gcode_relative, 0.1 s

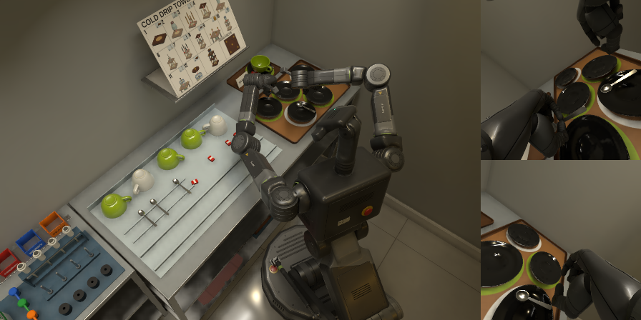R 595 -220 138, 8 -20 -98, 39 -90 21, 7, tips 17 31 106, 18 63 108, 6 43 74, -10 40 66, -21 39 60. L 702 -70 91, 9 -20 -98, -52 83 -21, 0, tips 17 -37 107, 19 -52 108, 7 -43 68, -10 -41 61, -22 -40 55. Base. Camera -379 602 1284, 53 -25 -81, -42 -91 0

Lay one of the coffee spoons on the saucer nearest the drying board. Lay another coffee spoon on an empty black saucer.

T2 G91 G1 X-0.5 Y-0.3 Z-2.8 A0.0 B0.0 C0.4 S0.6
